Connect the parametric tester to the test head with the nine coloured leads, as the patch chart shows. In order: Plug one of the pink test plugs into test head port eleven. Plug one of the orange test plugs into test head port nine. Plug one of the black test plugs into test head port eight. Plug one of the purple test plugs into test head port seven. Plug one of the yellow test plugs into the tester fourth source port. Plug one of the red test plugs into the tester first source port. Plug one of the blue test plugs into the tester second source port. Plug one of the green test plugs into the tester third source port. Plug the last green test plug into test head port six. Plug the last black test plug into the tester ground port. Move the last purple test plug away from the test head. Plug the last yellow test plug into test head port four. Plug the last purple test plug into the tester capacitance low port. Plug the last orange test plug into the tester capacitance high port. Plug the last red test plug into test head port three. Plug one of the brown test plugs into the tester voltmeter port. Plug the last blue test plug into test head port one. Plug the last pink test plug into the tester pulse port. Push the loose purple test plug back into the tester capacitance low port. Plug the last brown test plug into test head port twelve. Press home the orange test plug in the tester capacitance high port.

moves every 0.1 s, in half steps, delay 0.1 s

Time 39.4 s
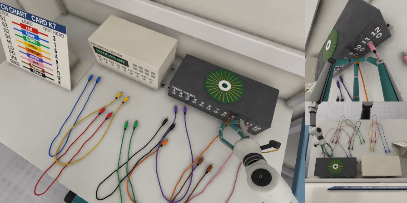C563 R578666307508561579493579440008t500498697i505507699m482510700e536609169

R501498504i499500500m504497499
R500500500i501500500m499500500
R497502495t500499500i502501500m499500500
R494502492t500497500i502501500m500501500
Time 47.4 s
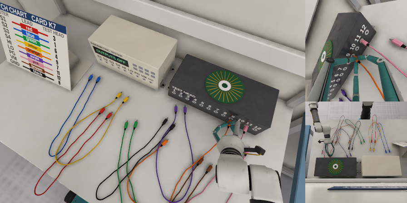C563 R578666305538562569471579446006t500495697i510504699m489506699e536601169

hold
hold
R498496508t500504498i479493491m521491491
R500494510t500508497i474490489m526488489
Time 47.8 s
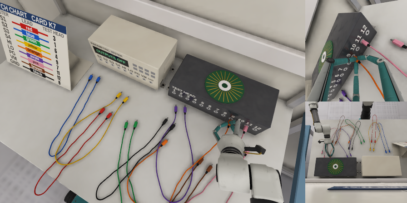C563 R578666306538562569470579446006t500495697i509505699m489506699e536601170

R501494513t500508497i473490488m527488488
R503492515
R504494517i474491489
R504494517t500506498m526489489
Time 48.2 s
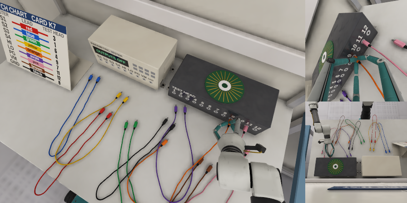C563 R578666307538562569470578445004t500498696i509505699m489506699e536600171

R504496517t500504499
R504498517
R504498517t500502500
Rt500501500i473491488
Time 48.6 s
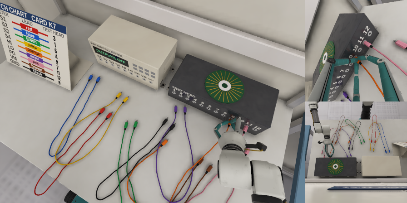C563 R579665308538562569470578445003t500500695i509506699m490508699e536600172

Rm527489488
R501500513t500506497i477486489m523485489
hold
hold
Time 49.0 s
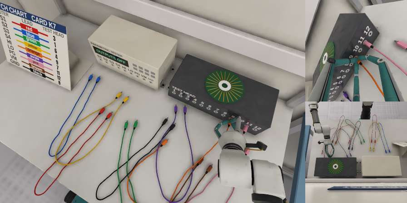C563 R579665308538562569470578445003t500501694i510504698m490506698e536600173

R497502503t500501500i488495496m512494496
R491502494t500499501i500504501m499506502
R490504490t500498501i501505501m498506502
R491504488t500493502i503506501m496507501
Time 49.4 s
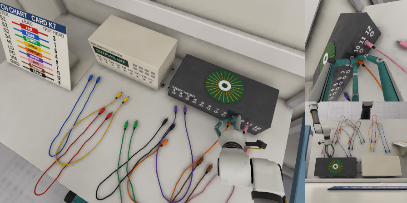C563 R579665309538561569471579446002t500502694i510502698m490503698e537600173

Rt500489502i504506500m495506500
Rt500491502
hold
Rt500495502i501501501m500499501
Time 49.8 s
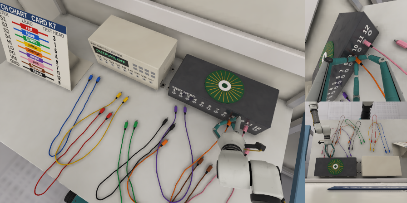C563 R579666308538562569471579446016t500491696i514508699m485510699e536600172

Rt500494502
Rt500494502
hold
Rt500498501
R495498497
R492500492
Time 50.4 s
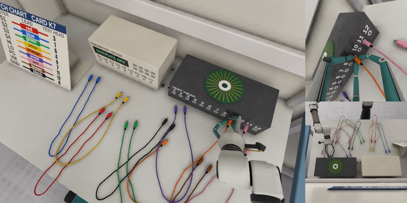C563 R579666308538562569471579446021t500484699i515509700m485509700e536600172

R491502488
R489504485500502500500
R491504486
hold
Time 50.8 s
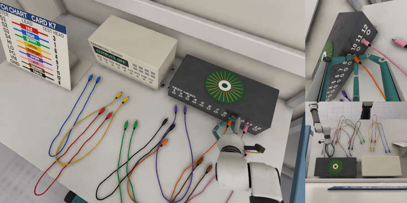C563 R578667307538562569471579446021t500483699i515509700m485509700e536601170

Rt500505500i496497500m505497500
R495498497
R495500497t500505500i495497500m505497500
Rt500505500i499500500m501499499
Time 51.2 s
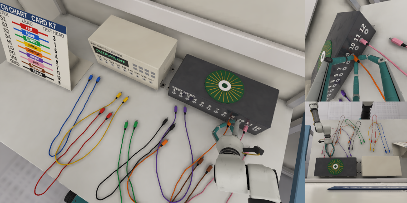C563 R577667305538562569470579446014t500487699i512507700m488507700e536601169

Rt500503499i494498498m507496497
Rt500506497i489495495m512494495
Rt500506497i488494495m512494495
Ri489495496
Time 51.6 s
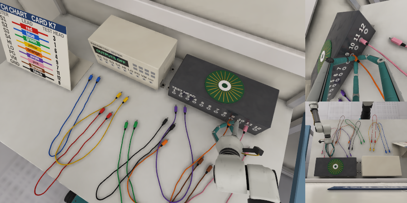C563 R577667305538562569470579446010t500490699i511505699m489505699e536601169

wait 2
R496496499t500508497i485494494m515494494
R496494499i484493494m517493494
R498492500t500508497
R498490500
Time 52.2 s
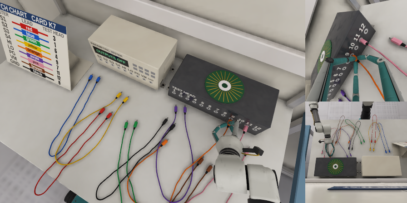C563 R577667305538562569470579446008t500492698i510504699m490505699e536601169

R500492502i483494494m517494494
R499492504
R499494506
R500494508t500505499i483493493
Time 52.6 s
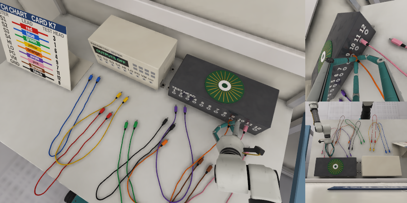C563 R577667305538562569470579446007t500494697i511505699m490506699e536601169

Rt500504499i482493493
Ri483493493
hold
Ri483494493
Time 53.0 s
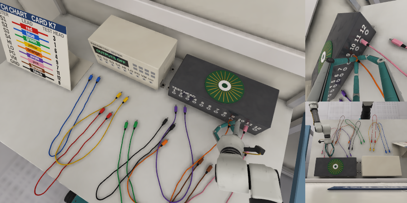C563 R578666305538562569470578446007t500494697i511506699m490507699e536601170

hold
Rt500503499i482494493
R498496508t500508497i474489489m524488489
R498494510t500509497i473488488m526487488
R499494512i472488488e502492511
R501494515i472488487m526487488
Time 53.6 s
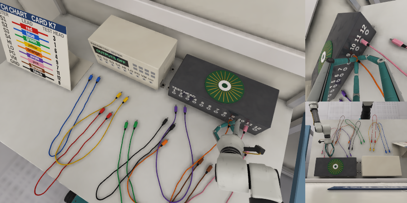C563 R578666306538562569470578446006t500496696i511506699m491507699e536601170

R503494515i472489487m525488488
R502494517t500506498i473490488
R504494517
R504494517
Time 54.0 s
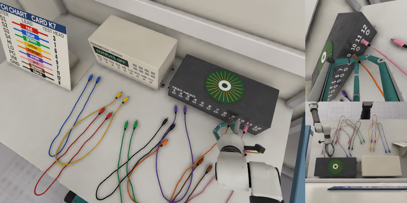C563 R578666306538562568470578446006t500497696i510507699m490508699e536600171

R502494517
Rt500502500m526487489
Ri473490488m527488488
hold
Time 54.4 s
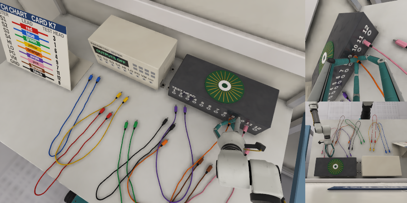C563 R578666308538562568470578446005t500498696i510507699m490507699e536600173

Rt500503499m527489488
Ri473490488
Rt500502500i479493492m521492492
R497496503t500501500i493497498m507497498
R496496501t500499500i501500500m499500500
R495496497t500498500i501500500m499500500
R492492490t500497501i501500500m499500500
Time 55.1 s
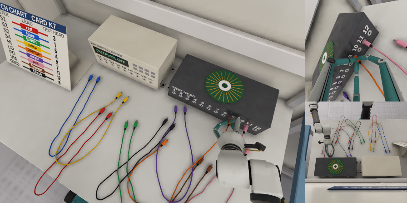C563 R578666308538562569470579446008t500498696i512508699m488508699e536600172

R488478483t500497501i501501500m499501500
R481464475t500498500m498501500
R462456467500502500500t500488501i506504500m493504500
R440458459498506500500t500484502i508504500m492504500
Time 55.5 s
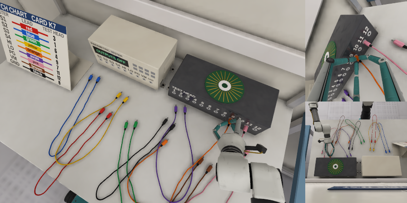C563 R577662305538562569470579446012t500494696i513509699m487509699e536600169

R406468462498510502500t500485502m494502500
R379478466495514503500t500492502i503501500
R361488470495518503500e500490502
R352492474495520503500e502480519
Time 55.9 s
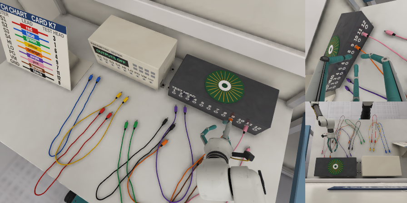C563 R562658299541563566466578447034t500477699i520512699m480512700e535601163

R350494474495522503500t500499500e505470540
R350496474495522503500e507466559
R350496474495522503500e507460577
R354500477495522503500e505454595
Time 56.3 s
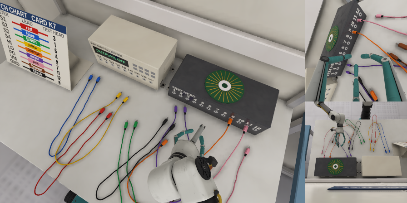C563 R539658295547565559459576449035t500476699i520512699m480512700e535596168

R370516493495520503500e502458617
R393536512495516503500e497468631
R432548527e495488610
R466548531e497502575
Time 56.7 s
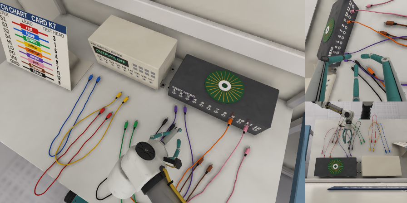C563 R519661294552567553453574452035t500476699i520512699m480512700e536589187

R489532522
R497518512
hold
R498500502500500500500
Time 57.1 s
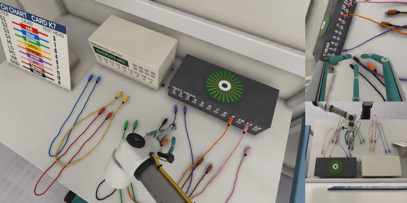C563 R517667297553568551452574453035t500476699i520512699m480512700e535589197

hold
hold
R505504513500494500500t500505500i496497500m504497500
R512510529500488500500
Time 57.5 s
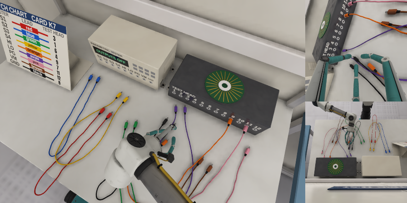C563 R517667298553568551452574452035t500476699i520512699m480512700e535589197

R520520546500484500500t500505500i496497500m504498500
R523524552500480500500m502499499
R518528545500482500500t500506499i493496498m508496498
R512530529t500501500i499499500m501499500e502516500
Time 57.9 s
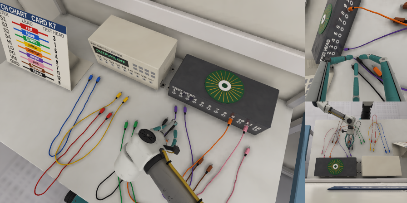C563 R520671305548568556456573448024t500482699i516509699m484509699e535591197

R505530513t500505499i494497499m506497499e502512502
R499528506t500498500i502501501m497502501e503508503
R498520502i502501501
R498512500t500501501i500500501m500501501
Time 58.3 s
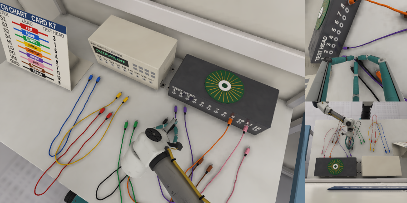C563 R521676308546568557458573447017t500485699i512507699m487507699e536593198

R498504500i496498501m499501501
Rt500504500i496498500
R496502499t500505500i495497500
Rt500501500i497498499m501501500
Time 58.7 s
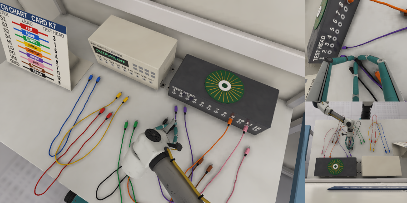C563 R521677308546568557458573447014t500487699i511506700m487506699e536593199

Rt500505498i492496497m507498498
Rt500508497i488494495m512496497
Ri488494495
Rm511497497
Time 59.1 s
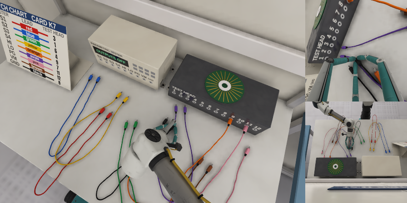C563 R521677308546568557458573447008t500493698i510504699m488504698e536594199

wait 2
R490494490
R482486479
R476474472
R480462469
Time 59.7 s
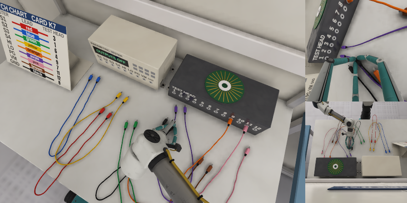C563 R520677307545568557458573447007t500493698i510504699m488504699e536594198

R512464468505502497500i488495496
R544474469510504492500e505510431
R551500475510504492500
R541522483508504494500
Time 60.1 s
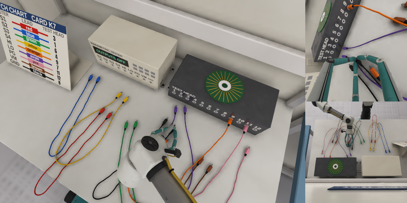C563 R521672302547566558458575449007t500494698i510504700m488504699e536593191

R523532491
R509530496
R500518498
hold
